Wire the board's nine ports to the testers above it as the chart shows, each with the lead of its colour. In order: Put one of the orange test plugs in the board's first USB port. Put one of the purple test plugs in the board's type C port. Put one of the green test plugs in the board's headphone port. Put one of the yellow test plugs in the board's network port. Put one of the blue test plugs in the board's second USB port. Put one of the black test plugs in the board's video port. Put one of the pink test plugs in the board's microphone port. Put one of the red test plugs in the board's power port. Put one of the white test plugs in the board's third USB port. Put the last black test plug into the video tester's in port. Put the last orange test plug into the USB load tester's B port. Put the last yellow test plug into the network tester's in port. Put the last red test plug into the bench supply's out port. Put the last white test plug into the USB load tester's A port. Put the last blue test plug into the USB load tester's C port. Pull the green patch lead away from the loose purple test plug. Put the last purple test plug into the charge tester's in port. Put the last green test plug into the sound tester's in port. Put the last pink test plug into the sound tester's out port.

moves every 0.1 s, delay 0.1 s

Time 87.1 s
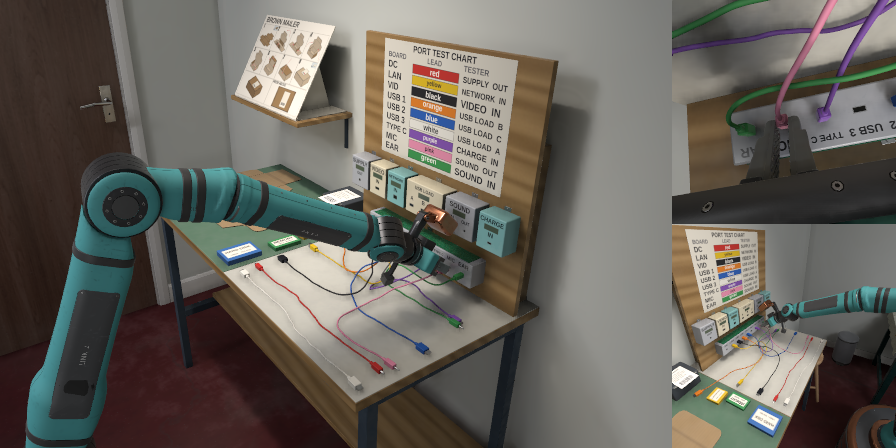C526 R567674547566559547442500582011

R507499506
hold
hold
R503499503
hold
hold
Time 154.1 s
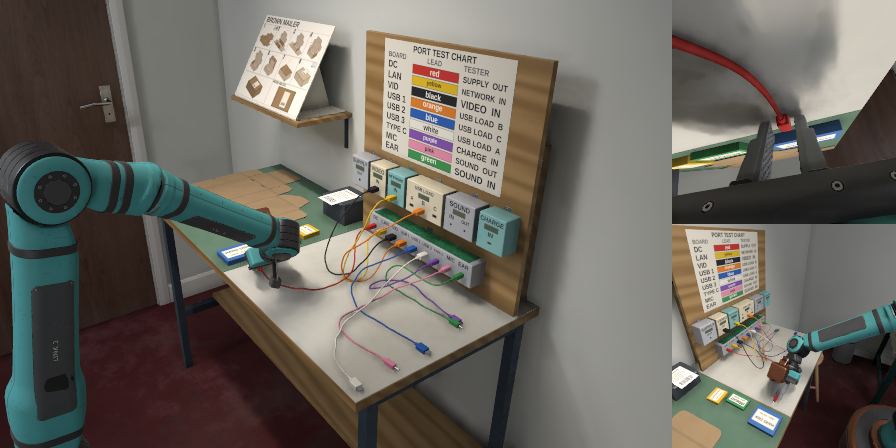C526 R448691580464568563413500451021

hold
R500499499500500500500
hold
hold
hold
R501487500500503500500
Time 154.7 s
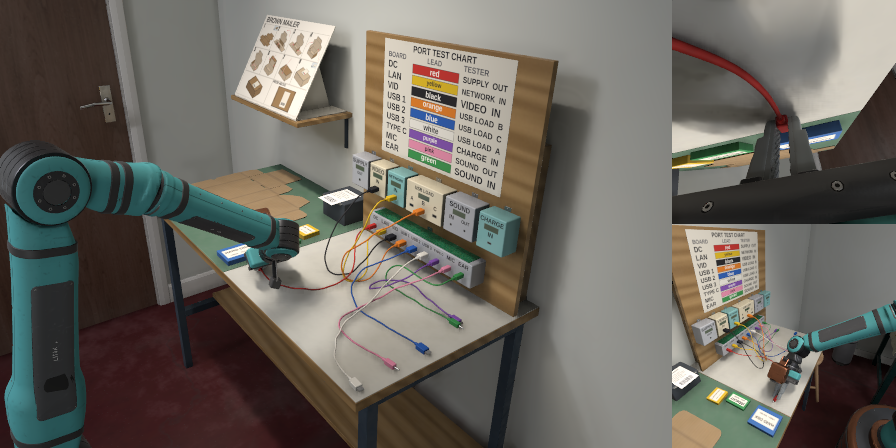C526 R448692579464568564413500451011

R502475501500507500500
R506459503500513500500
R510449506500518500500
R517440510500521500500
R524436515501523500500
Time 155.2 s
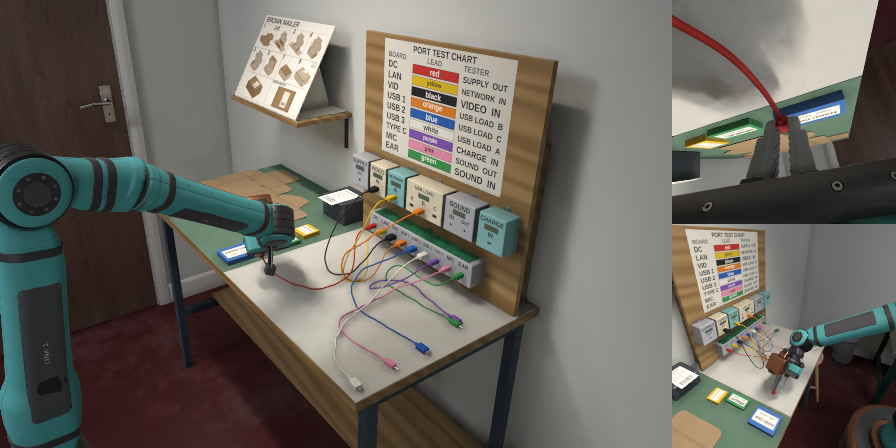C526 R450680581473569568407500463011

R529434518501523500500
R532434520501523499500
R534434521500524499500
R536436521500524499500
R538444523500525499500
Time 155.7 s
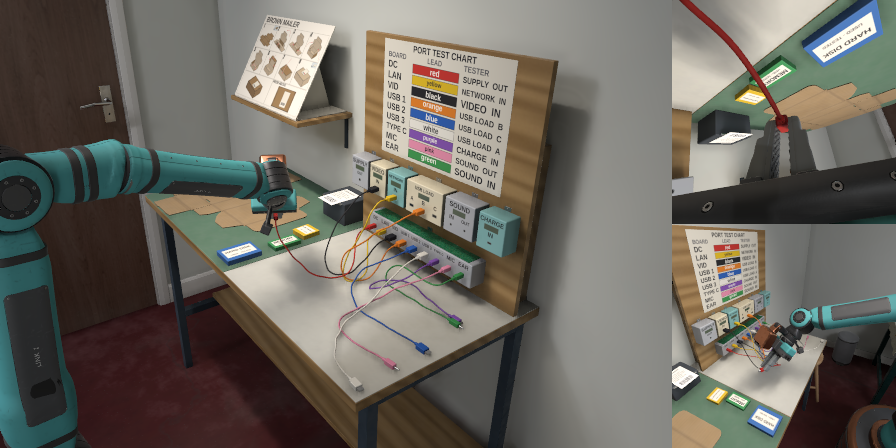C526 R462655588495569572400499494011

R539454524501526499500
R539467524501527499500
R539476524501527499500
R539484525500527499500
R540489525500526499500
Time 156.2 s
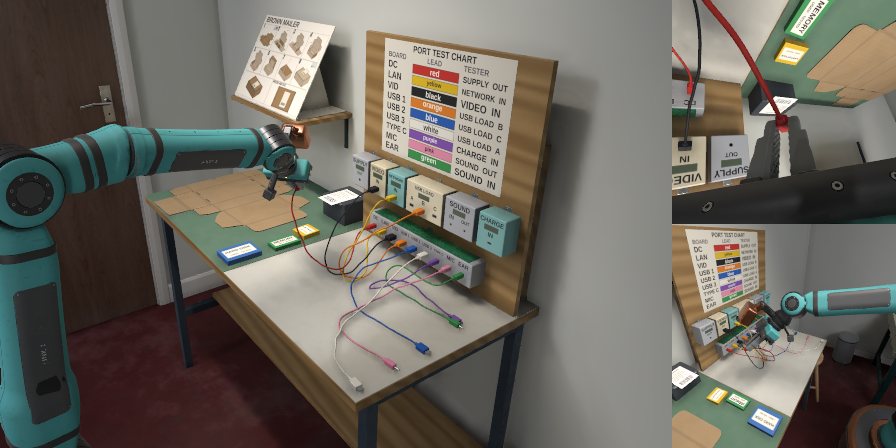C526 R477639598521569569404500529011

R541490525500526499500
R540492525500526499500
R541492525500527499500
R541495525500527499500
R540498525500525499500
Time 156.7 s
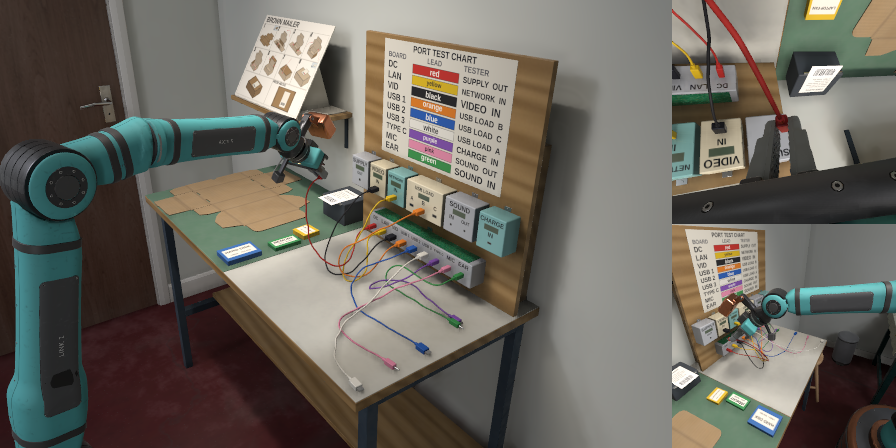C526 R493636608543569557420500560011

R538501524500522499500
R533503521500518500500
R526503516500514500500
R517502510500510500500
hold
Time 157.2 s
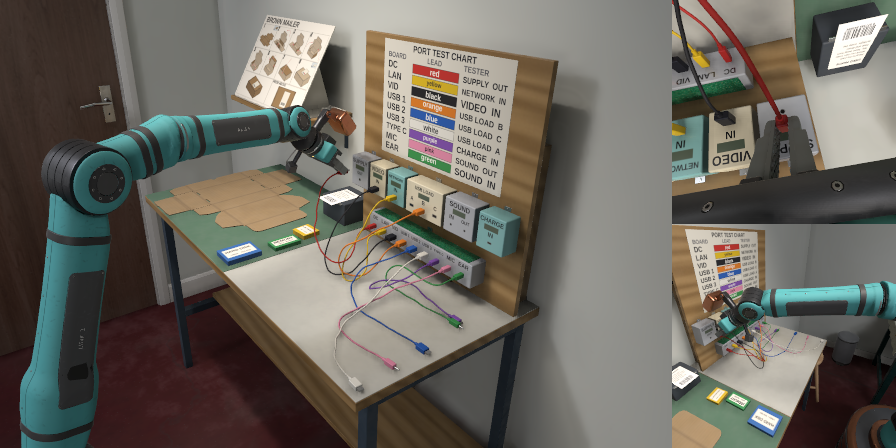C526 R507637618557570543440500580011

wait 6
R500498498
hold
hold
R502504499
R504510500500500499500
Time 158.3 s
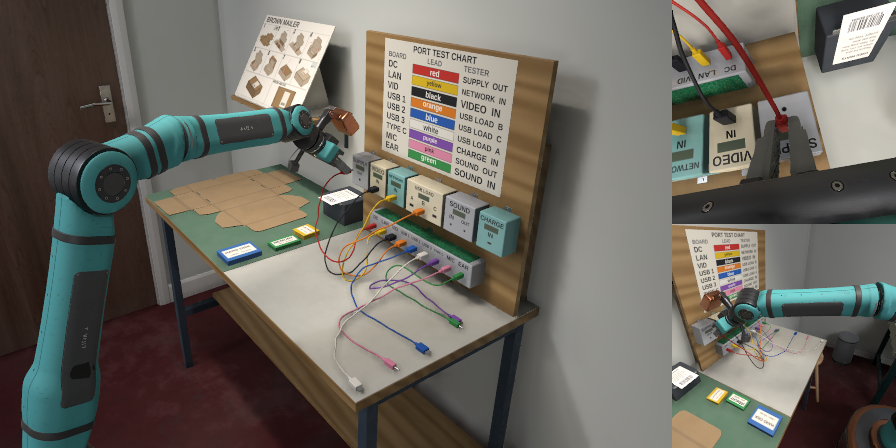C526 R508637618559569542442500581011

R506515501
R507516502
R507516503
R507516503
R507512503
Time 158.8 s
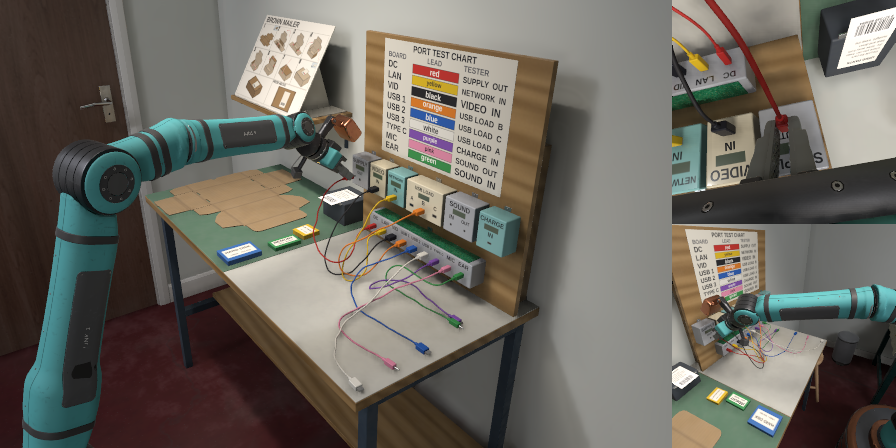C526 R510642619559569542442501581011

R506506503501500500500
R506500503
R506498504
R507498504
R508499505
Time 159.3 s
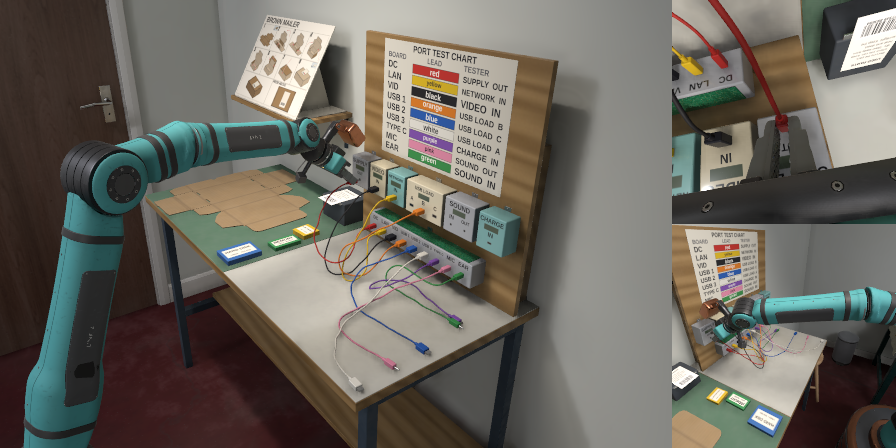C526 R513646621559569542442500581011

R508499505
R510499505
R509499504
hold
hold
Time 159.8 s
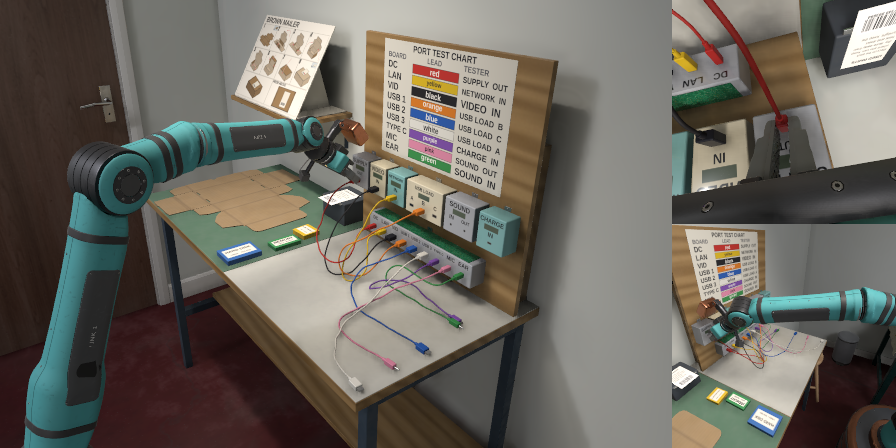C526 R515646623558569542442500581011

hold
R502499500
R500499498
R499499497
R498499496
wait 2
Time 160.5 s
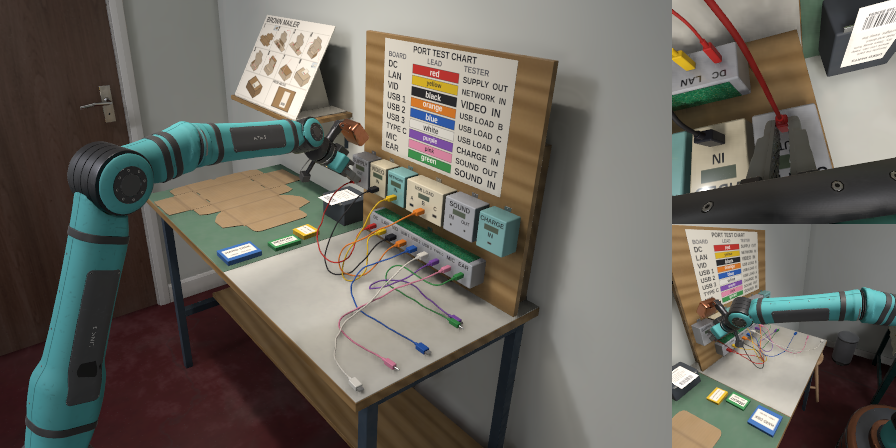C526 R515646623559569543442500581011

hold
R499498496499500500512
hold
R499498497
hold
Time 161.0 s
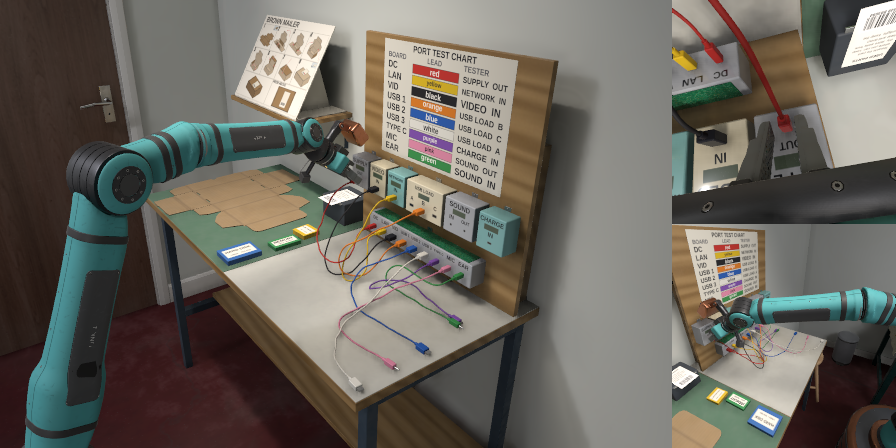C526 R515646622559568543441500581023

R496496496
R489490490500501500500
R482483480500503500500
R476478469500505500500
R476479456500509500500
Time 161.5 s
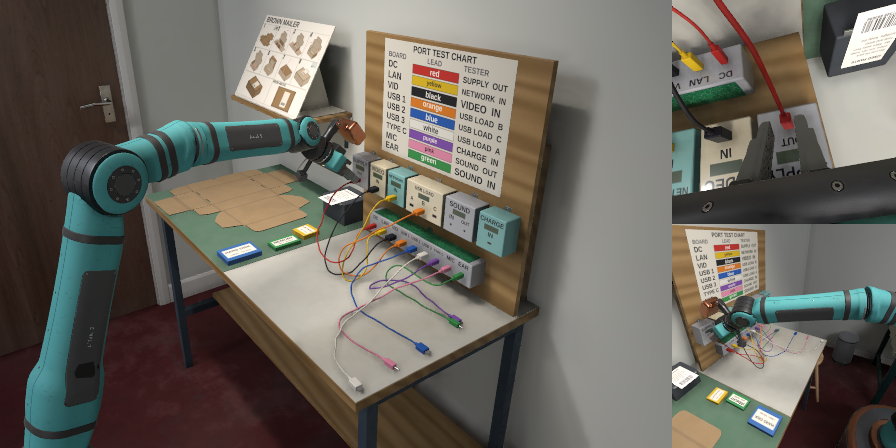C526 R512644620559569542442500582023

R480485444500513500500
R487492435500517500500
R493498431500520500500
R497501428500522500500
R499502428500523500500
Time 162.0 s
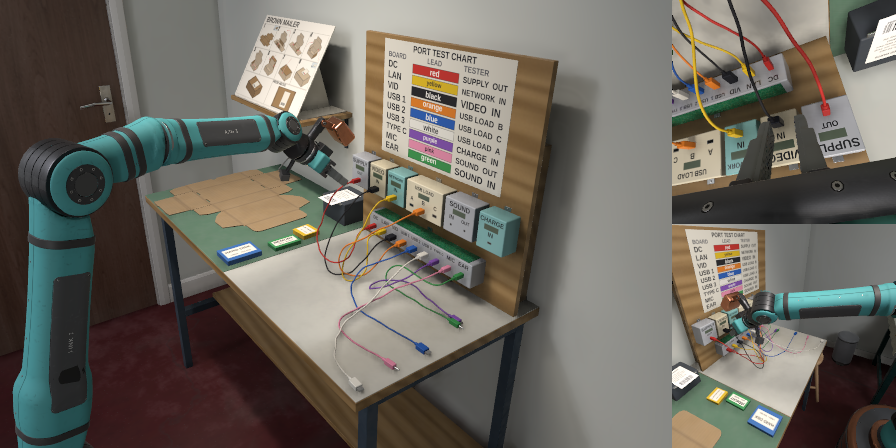C526 R506639599566568531457500590023

R499503428500524500500
R500503427500524500500
R500504427499524500503
R500504427499524500500
R499505428499524500500
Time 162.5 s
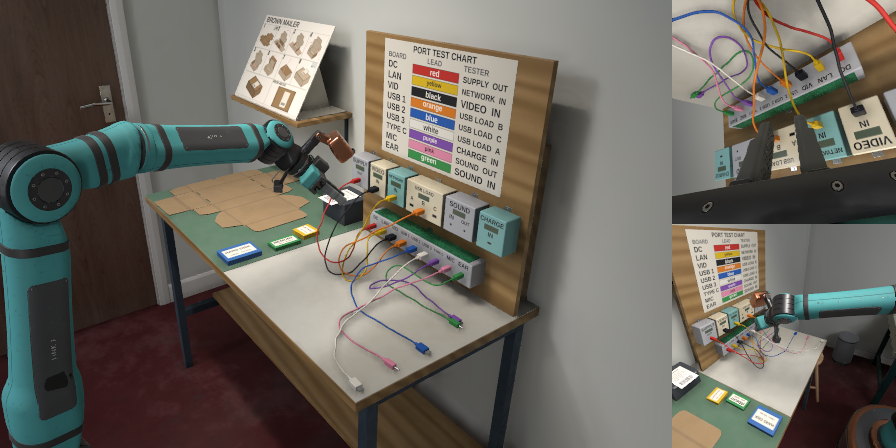C526 R506640571572568510487499599026

R499507428500523500500
R500510429500523500500
R500515430499523500500
R500521431499523500500
R499524433499522500500
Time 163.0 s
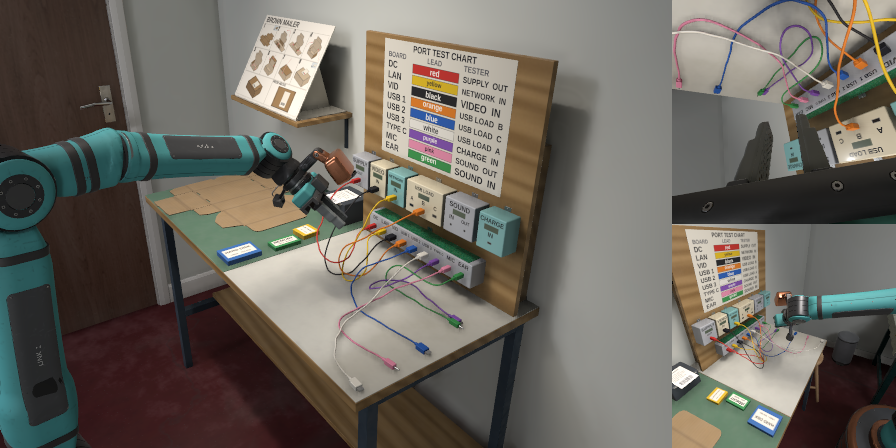C526 R506644543572568488518499598026

R499527433499522500500
R499529434499521500500
R500530435500521500500
R499530435500521500500
R499530435500522500503
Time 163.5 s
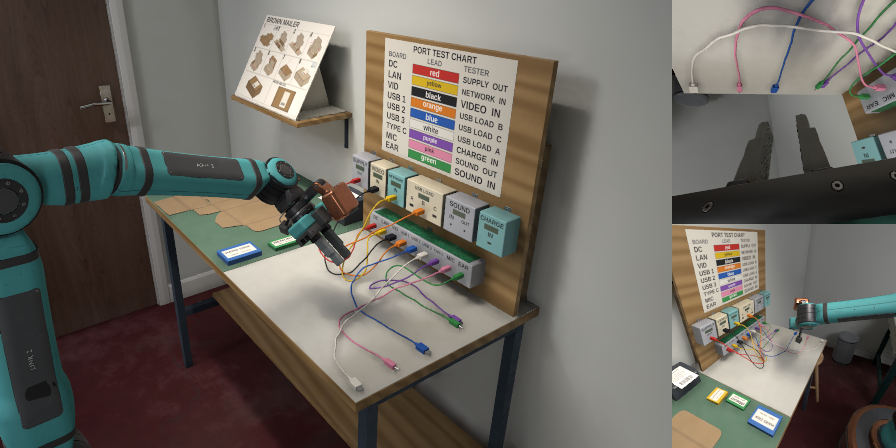C526 R507654518566568467545499589026

R499530435499522501500
R499530435499521501500
R499530435499521501500
R499529438499520500500
R499527443500519500500
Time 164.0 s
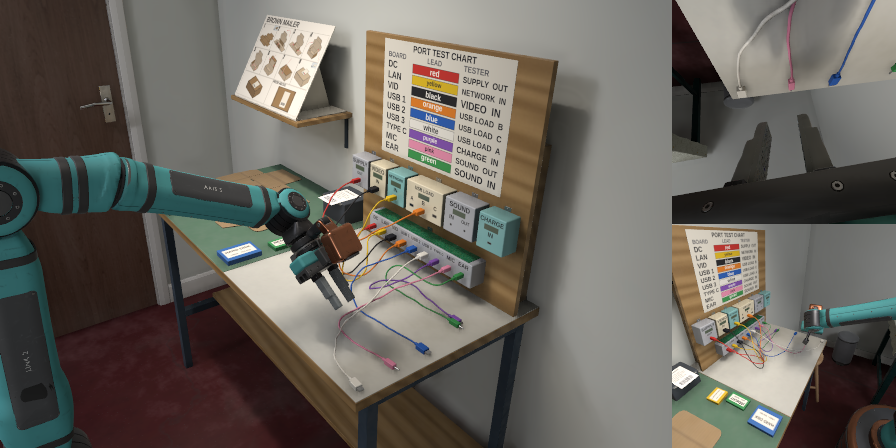C526 R507667492553568450568499573029

R499523451500516500500
R499518460500513500500
R499512472499510500500
R499507483
hold
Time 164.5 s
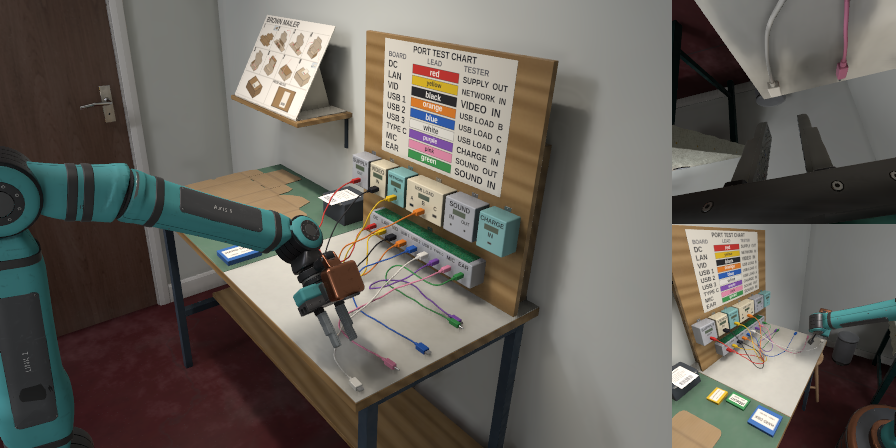C526 R507676474542568440582499557029

hold
hold
R500499500
hold
hold
hold
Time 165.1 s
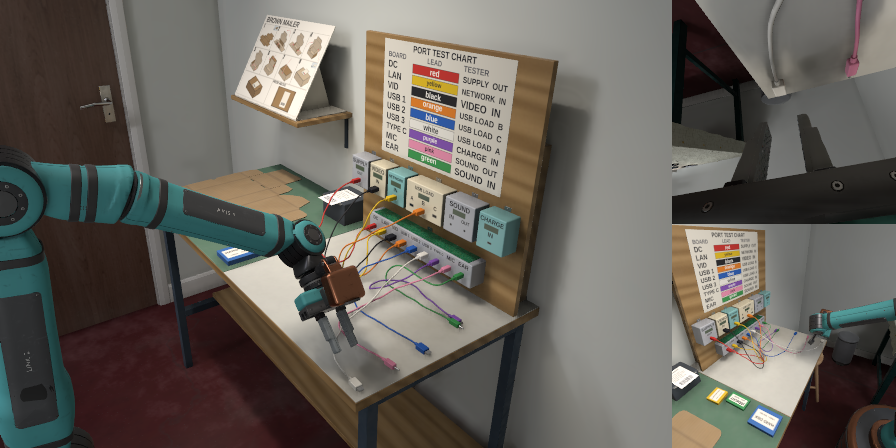C526 R507677472540568439584500555029

R499499501
hold
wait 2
R501506495
R503514489
R507524483
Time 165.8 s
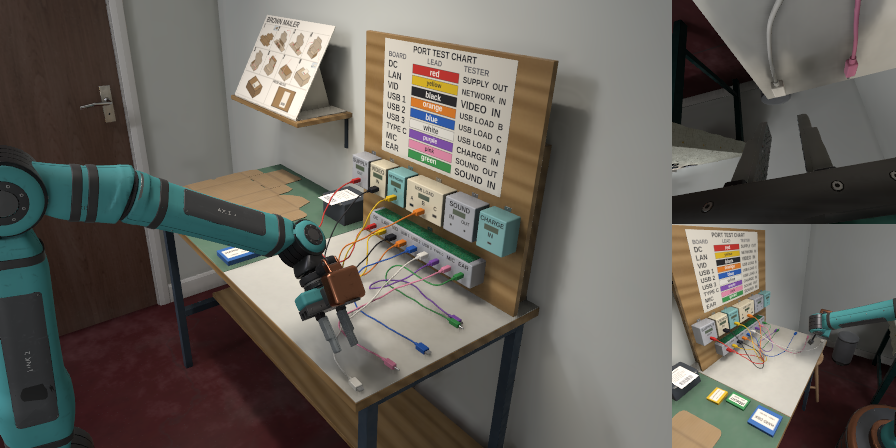C526 R507677472540568439584500555029

R509530481
R509530484500501500500
R507526488
R504519493
R501512497
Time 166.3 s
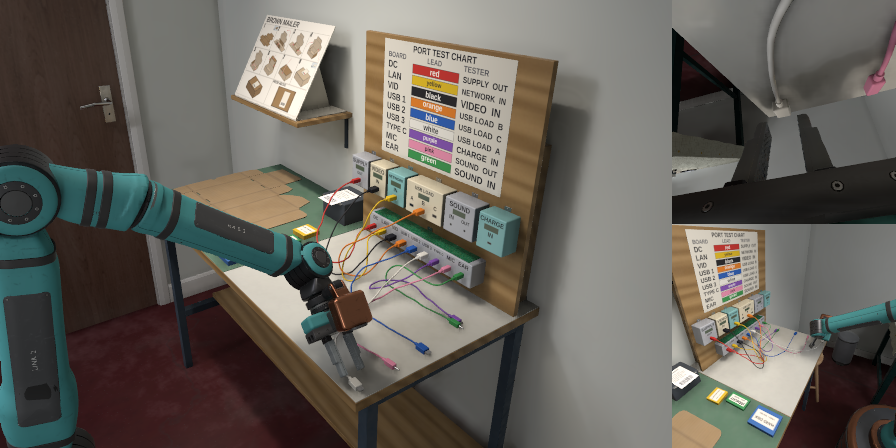C526 R511688466540568438584500554029

R499506498
hold
hold
R499499500500500500471
hold
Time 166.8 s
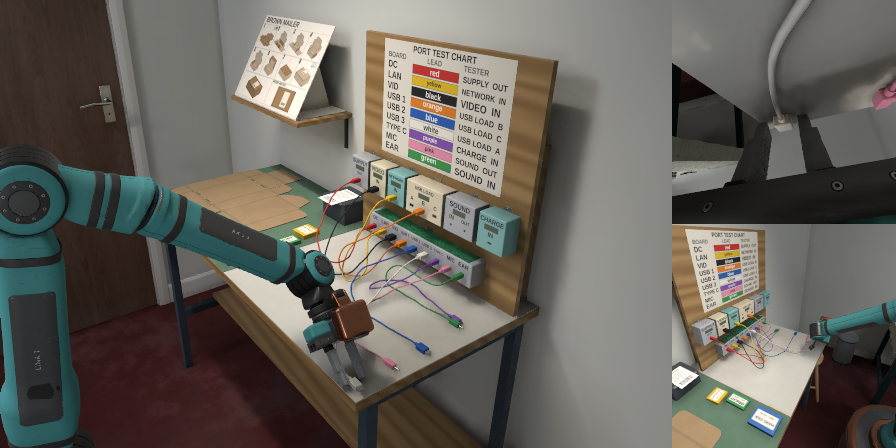C526 R511691465540568438584500554029

hold
hold
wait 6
R499490501501496500500
R499480503501492500500
R500465507501486500500
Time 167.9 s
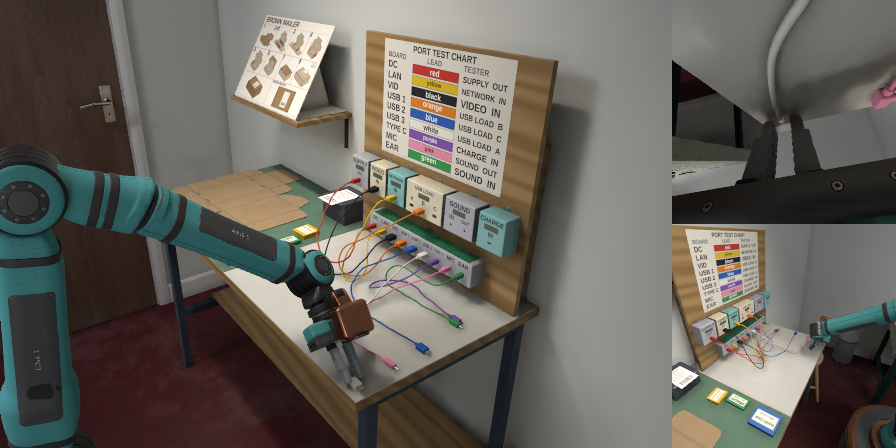C526 R511690465540568439583500555016

R502455514500482500500
R505449525500480499500
R508446536500479499500
R510445544500479499500
R510446549500479499500
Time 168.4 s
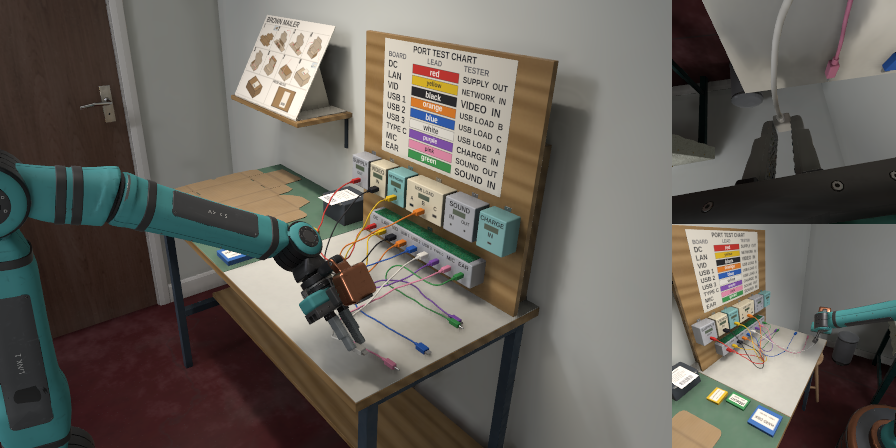C526 R513673474554568451567500574016

R511447551500480499500
R511448552500480499500
R511450553501480500500
R511452553501479500500
R512456556501478500500
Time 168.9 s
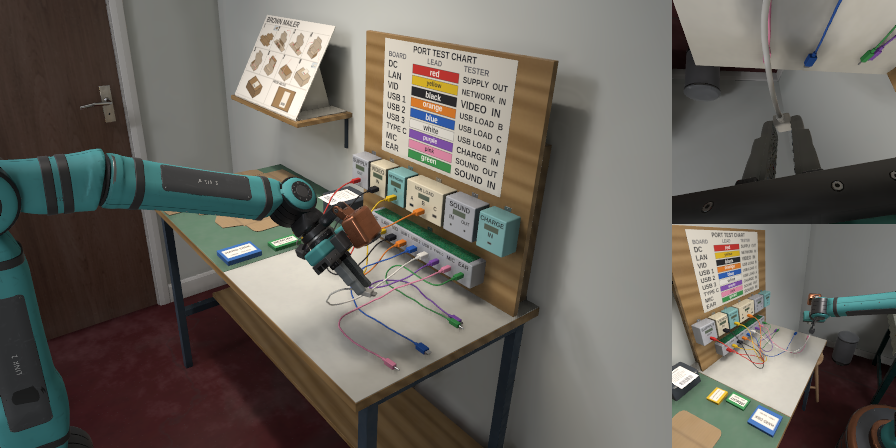C526 R517653494565568467545500589016

R513461560500477499500
R514470564500476499500
R514478567501475499500
R515485567501475499500
R515489568501474499500
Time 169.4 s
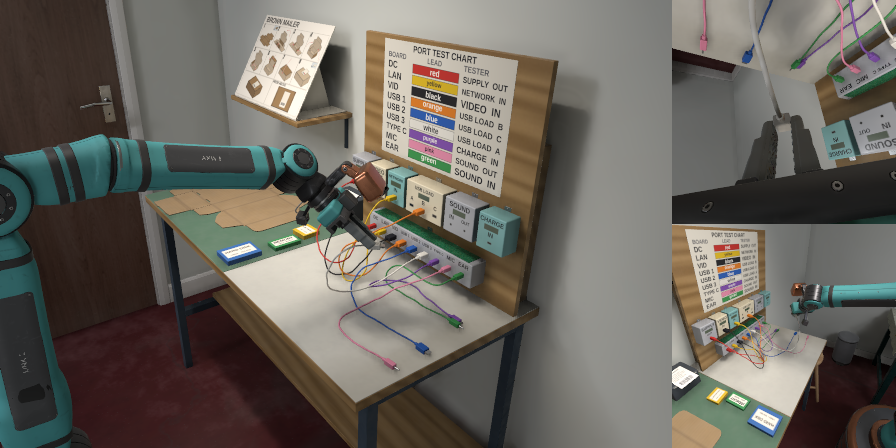C526 R522640518572568489515500599016

R515491568501474499500
R515492568501474499500
R515492568501474500500
R515492568501474500500
R517494566501474500500
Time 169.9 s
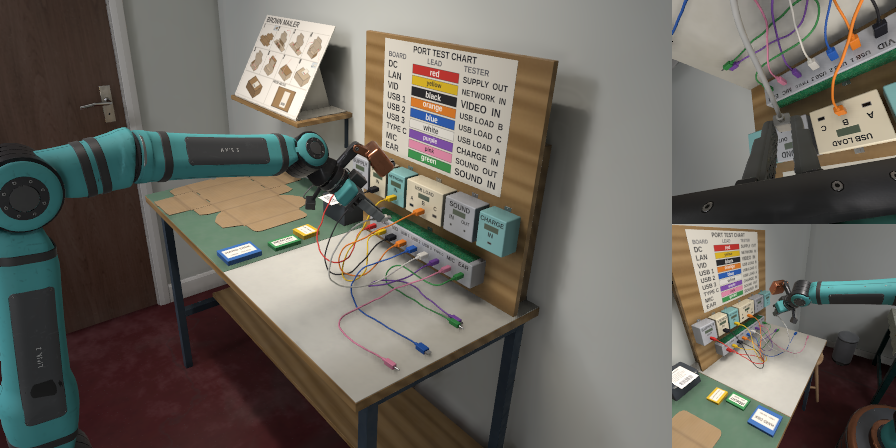C526 R528637545572568514480500598016

R519495563501475499500
R522499555501476499500
R523501546501479499500
R522503534502482500500
R519503524501486500500
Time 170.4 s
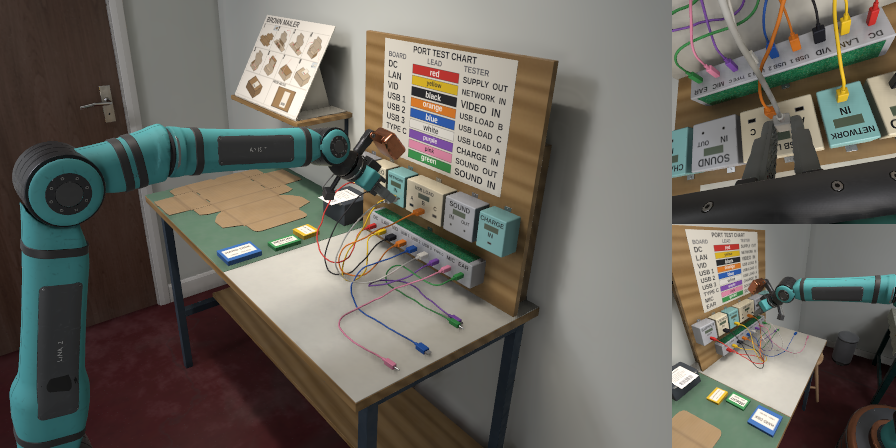C526 R536636568564568536450501587016

R513502514501491500500
hold
hold
hold
hold
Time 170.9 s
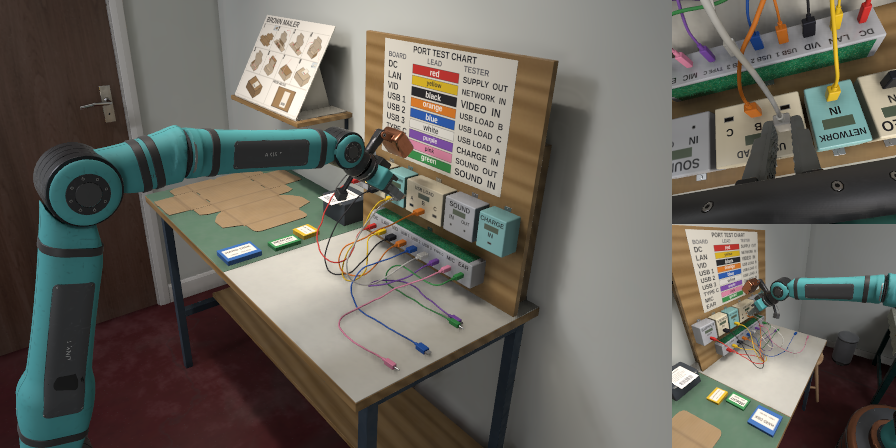C526 R540637573560567543442500581016

hold
hold
hold
R503508502
R507516505499500501500
R510524507498500502500
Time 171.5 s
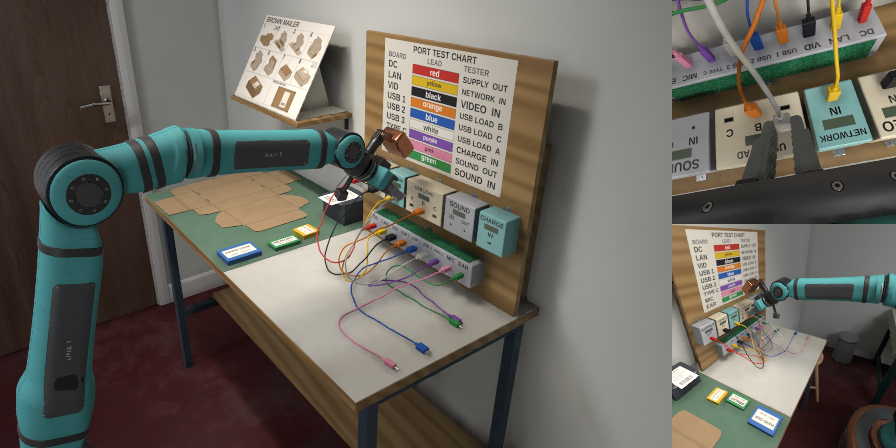C526 R540637573560567543442500581016

R510524507498500502500
R508516506
R506508505
R506502504
R505499504
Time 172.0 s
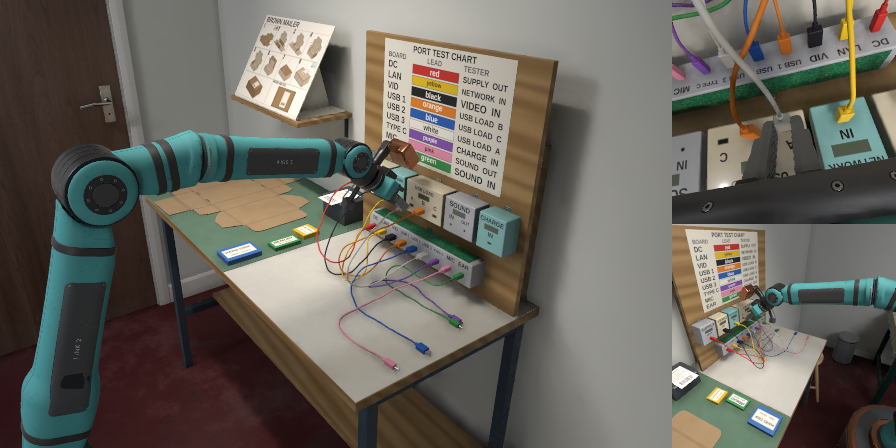C526 R544645576559569542442500581016

R506499504
R507499505
R508499506
R510499507
hold
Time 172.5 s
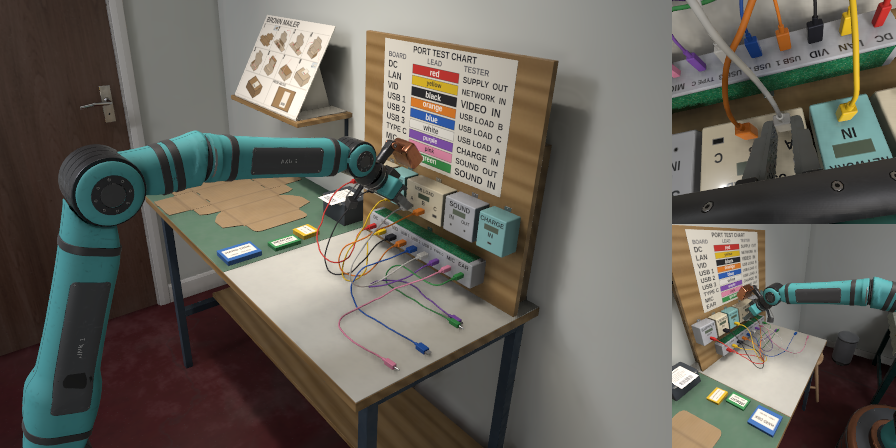C526 R546645577558570541442500581016

hold
R505499503501500499500
hold
hold
hold
